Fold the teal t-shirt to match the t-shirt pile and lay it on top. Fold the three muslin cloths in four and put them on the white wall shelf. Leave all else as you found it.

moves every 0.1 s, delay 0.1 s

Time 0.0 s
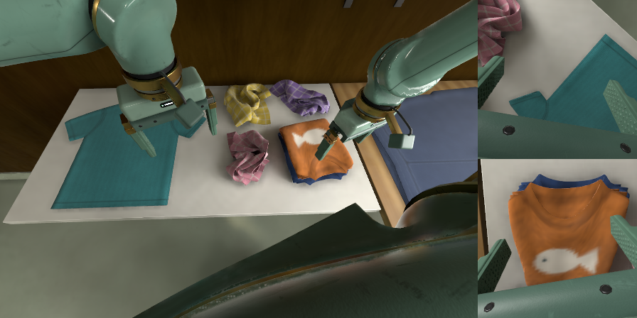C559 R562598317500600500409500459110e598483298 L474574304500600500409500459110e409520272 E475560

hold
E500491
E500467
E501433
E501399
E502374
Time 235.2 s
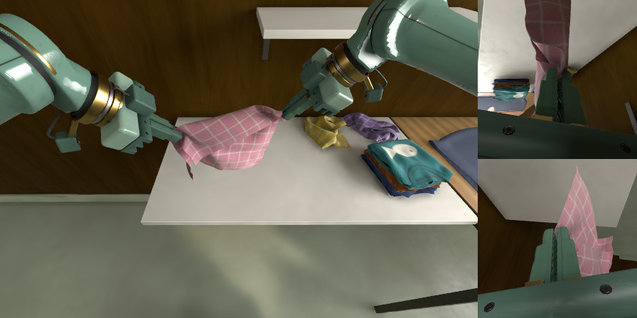C548 R526561340449583525503531405003e612535287 L470562322548577541471470591003e381550278 E500548

R499495487500506497500 L498510500501507497500
R499495486499506497500 L498511500501508496500
R499496486499507497500 L498511499501508496500
R498496486499507497500 L498511499501508496500
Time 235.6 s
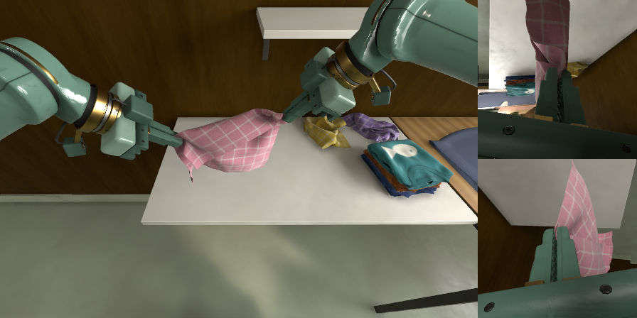C548 R525559335455585529495530405003e612531286 L470567322557574536480470593003e379555273 E500548

R498495486500507497500 L498511499501508496500
R499495486500507497500 L499510499501508495500
R499495486500507497500 L499510499501507495500
R499495486499507498500 L499511499500508496500
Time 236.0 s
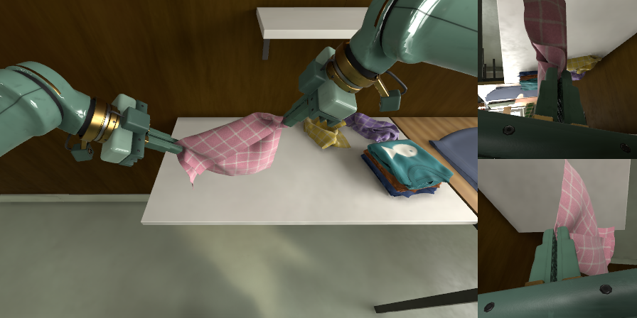C548 R525558329462586533487530406003e612526286 L469571322565570530488470595003e377560269 E500548

R499495486499507498500 L498511499500508496500
R499495486499507497500 L498511500501508496500
R499496487500507497500 L498510499501507496500
R499496489500506498500 L499508499501506496500
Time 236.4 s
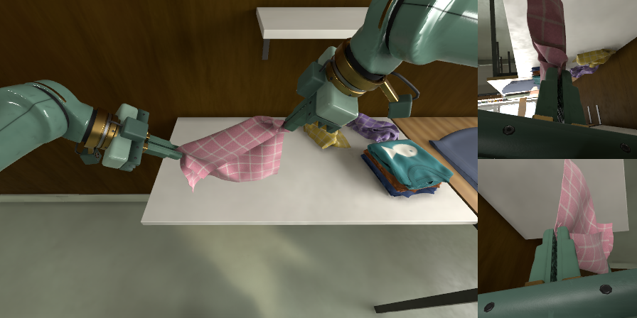C548 R524556324469588536478530407003e611521285 L468576322572566523497470595003e376563265 E500548

R500497492500504498500 L499506499501504497500
L500503500500503499500
L500501500500501500500
L500500499
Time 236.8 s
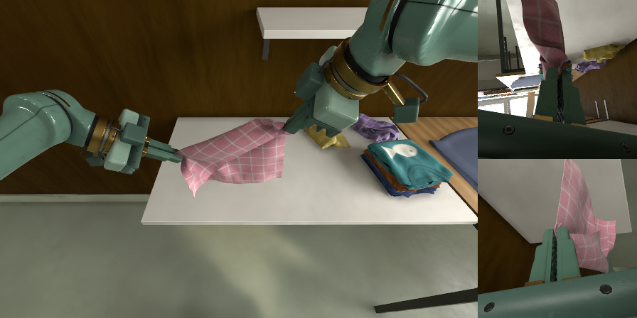C548 R524555322471588537475531408003e610519285 L468578322575564520501469595003e376565265 E500548

R500499499500501500500
hold
hold
hold
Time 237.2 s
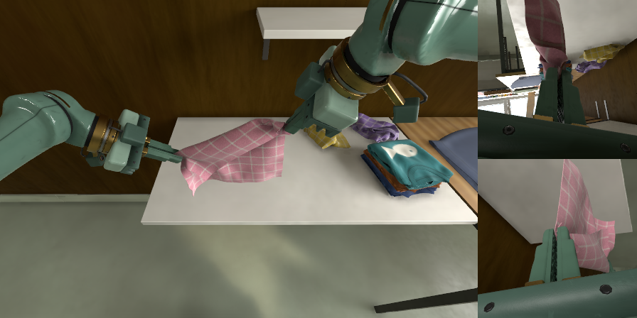C548 R524555322472588538475531408003e610519286 L468578322574564520500469595003e376565264 E500548

hold
hold
hold
hold
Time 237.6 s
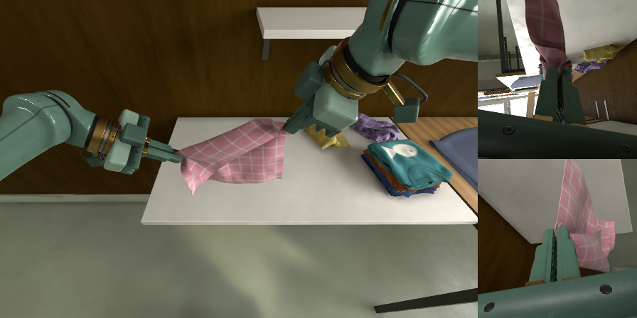C548 R524555322472588538475531408003e610519286 L468578322574564520500469595003e376565264 E500548

hold
hold
hold
hold
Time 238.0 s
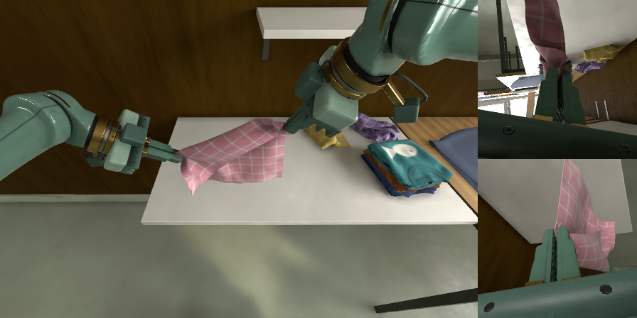C548 R524555322472588537475531408003e610519286 L468578322574564520500469595003e376565264 E500548

hold
hold
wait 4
R500504496 L500504497500500501500
R500509493501500500500 L500509494500500502500
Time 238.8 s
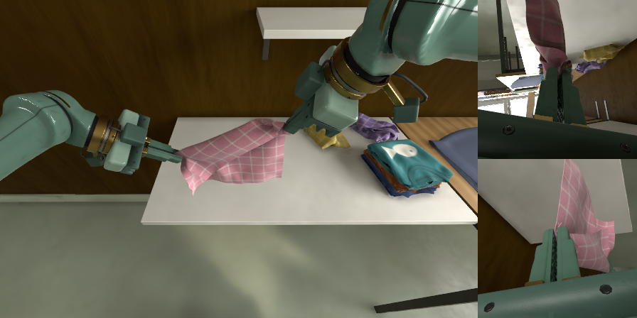C548 R524555321472588538475531408003e610519286 L468578322574564520500469595003e376565264 E500548

R500515491502500500500 L500515491500499503500
R500519490502500499500 L500519491500499503500
R500520491502500499500 L500520492500499504500
R500519493503500499500 L499520493500499504500
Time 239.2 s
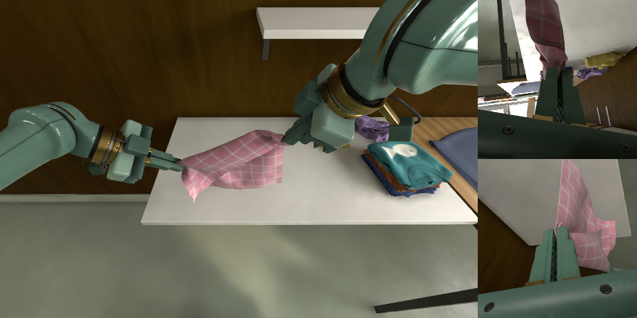C548 R524562318472588540475533409003e611522286 L468585319572566521501469595003e375566262 E500548

R500518495 L499519495500499504500
R500517497502500500500 L500517497500499504500
R500516500502499500500 L500515499500499503500
R500515503503498499500 L500514501501498502500
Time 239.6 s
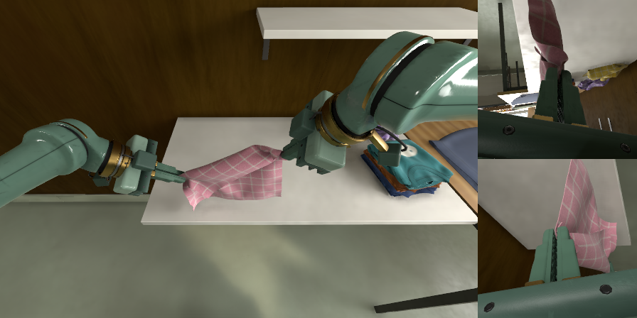C548 R524570317473586543475536410003e611527286 L468592317567570522501469595003e376568260 E500548

R500513507503497499500 L500513504502497501500
R500512511502497500500 L500512507502497500500
R501512516502497500500 L500512510502497500500
R501512519502497500500 L500511512502497500500
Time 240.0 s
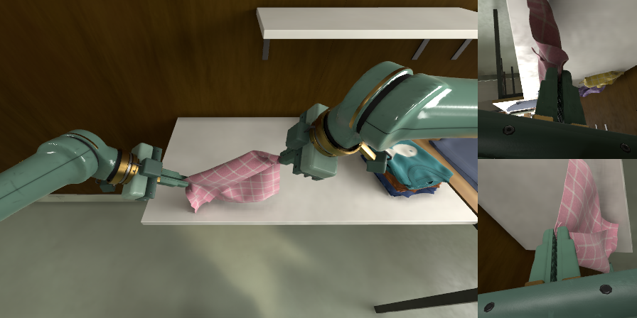C548 R524575320472585544479539410003e612532287 L468598320566570526498467594003e377571260 E500548

R501511521502497499500 L500510513502497500500
R500511522502498499500 L500510514503497500500
R500511521503498500500 L500510514503497500500
R500511520503497500500 L500510512502497500500
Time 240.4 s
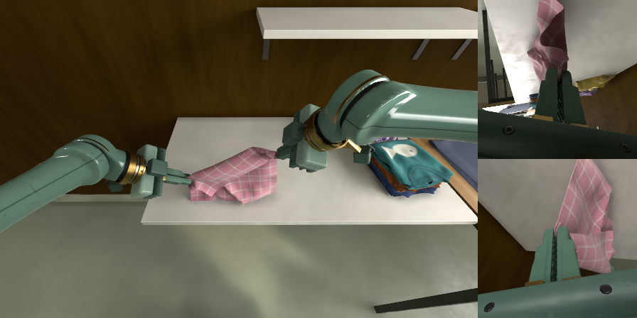C548 R524580329471585545483542411003e611537288 L468602325565569531494464593003e379575261 E500548

R501511518503497500500 L500509511502497501500
R500511517502498500500 L500510511502498501500
R500511517502498500500 L499510511502498500500
R500511517502498500500 L499510511502498500500
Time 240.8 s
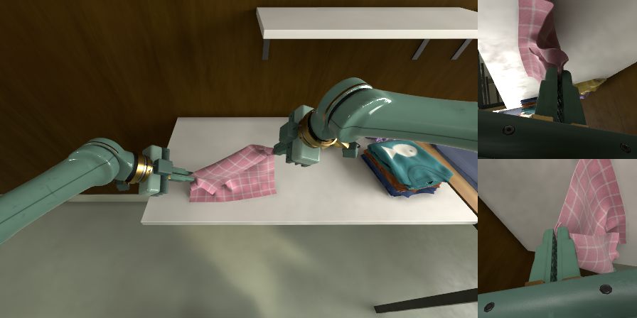C548 R524585337469583546486544411003e610541289 L468607330563569535491462592003e382578261 E500548

R501510517503498500500 L500509512503498500500
R501510517503498500500 L500509512503498501500
R501510518503498500500 L500509511502497501500
R500511517503498499500 L500509511502497500500
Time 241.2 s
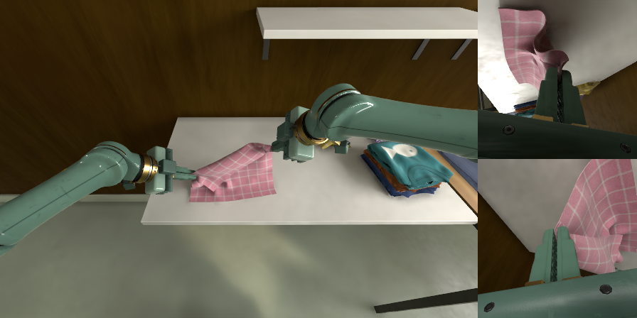C548 R524590345468582548489547412003e608545289 L468611336562568539488459590003e384580262 E500548

R500510517 L500508511502498500500
R501511517502498500500 L500508511502498501500
R501511517503498500500 L500508512503498501500
R501511517503498500500 L500507512503498500500
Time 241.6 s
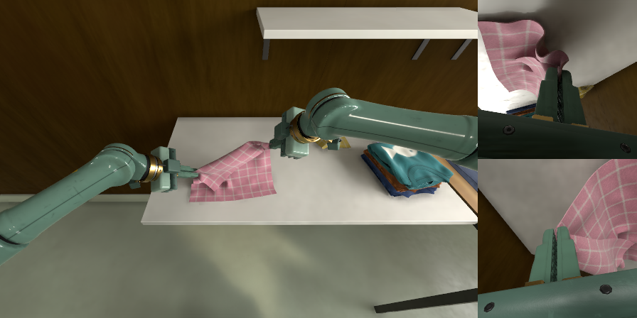C548 R525595352467581549492549413003e606549290 L468614340560567543486457589003e387583263 E500548

R500511516503498500500 L499507511502498500500
R500511516502498500500 L500506510502498500500
R500512516502498500500 L500506510502498501500
R501512516502498500500 L500505511502497501500
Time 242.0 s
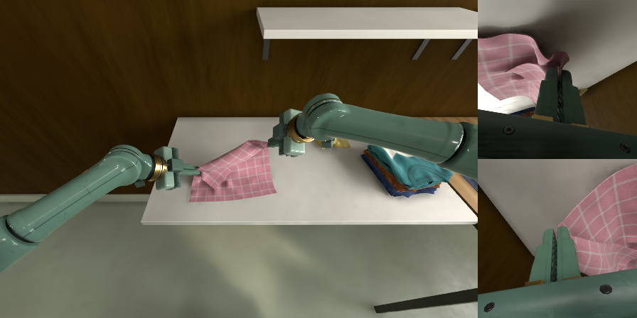C548 R524600359465579550495552415003e603552292 L468617345559566546483454587003e390585265 E500548

R501512515502498500500 L500505511502497500500
R500512515502498500500 L500505510502498500500
R500512515 L500505510502498500500
R501513515502499500500 L500504510501498501500
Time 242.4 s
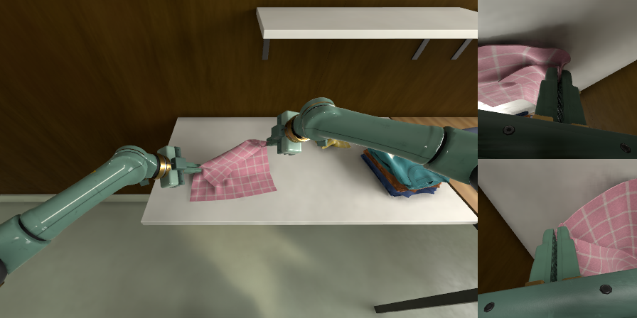C548 R524605366464578551497554416003e600555293 L468620350557565550481452585003e392587266 E500548

R501514515502498500500 L500504510501498501500
R501513515502498500500 L499504510502498501500
R500513514502498500500 L500504509502498500500
R501514514502498500500 L500503509501498500500
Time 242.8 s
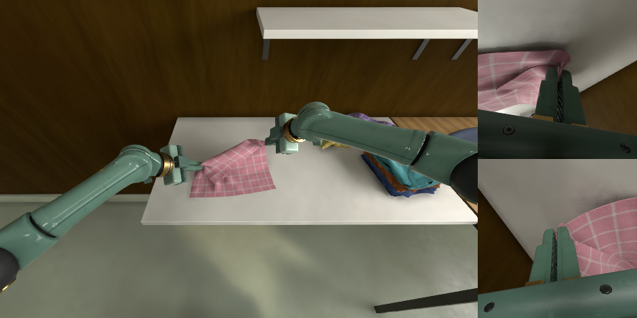C548 R524611372462577552499555417003e596558294 L468622354555565552479450584003e395588267 E500548

R501514514502498500500 L500503509501498500500
R501514514 L500503510502498500500e508506502
R500514514502499499500 L500502509502498500500
R500514514502498499500 L500503508501498501500
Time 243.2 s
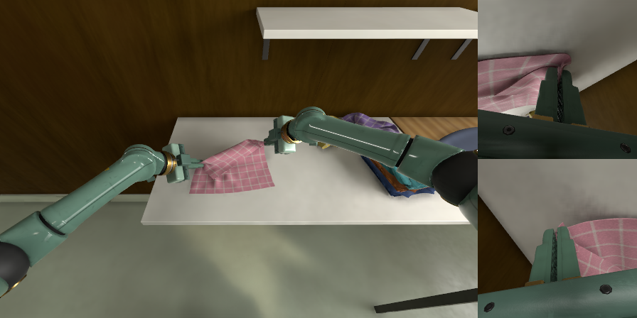C548 R525617378461576552501557418003e591562295 L468623359554564555477449583003e398590269 E500548

R501511511 L500501507501498501500
R501508508501499500500 L500501505501498500500
R501504504 L499499503
Re499498501
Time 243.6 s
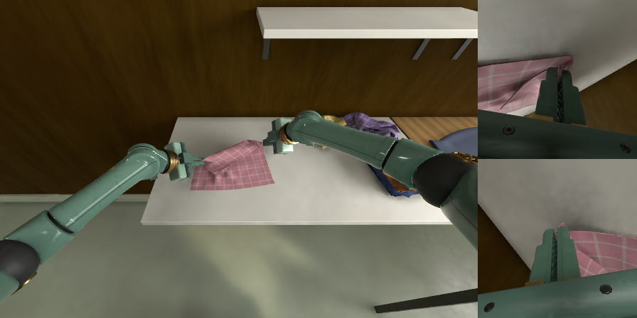C548 R525622383460575552504558419003e587564296 L469624361552563557475448581003e400590270 E500548

hold
hold
L500500499
hold
R500499500500500500510 L500499499500500500510
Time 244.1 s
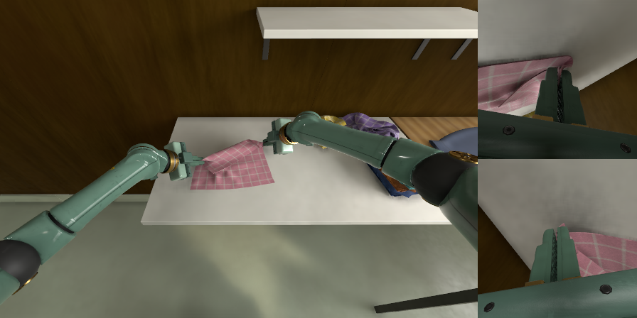C548 R525622383460575552504558419003e588563296 L468624361552563557475448581003e400590270 E500548

R500499500500500500506 L500499499500500500506
R500499500500500500509 L500499500501500500516
R500498499 L500499500
R500496499500500500505 L499497499500500501508
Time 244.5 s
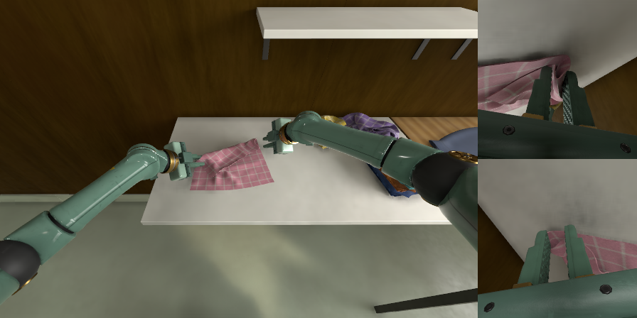C548 R525622383460575552504558419019e588563297 L468623362552563558475447581018e400590270 E500548

R502493498 L498495497
R504489496 L496492495500500500503
R506485493 L493488493
R506484491500500500504 L492486490499500500500
